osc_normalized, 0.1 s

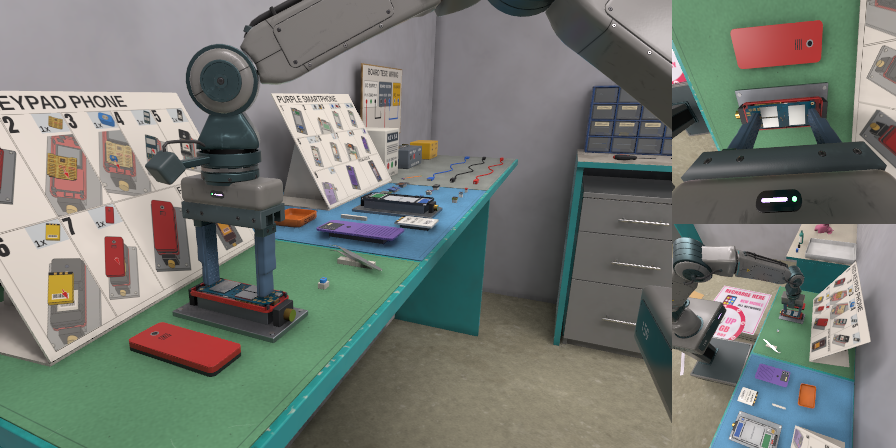R 647 178 48, 1 0 -100, 100 -7 1, 69. Camera 345 602 255, 37 -89 -27, -93 -38 -1

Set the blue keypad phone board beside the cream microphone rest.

[-0.001, 0.004, -0.010, 0.000, 0.000, 0.000, -0.26]
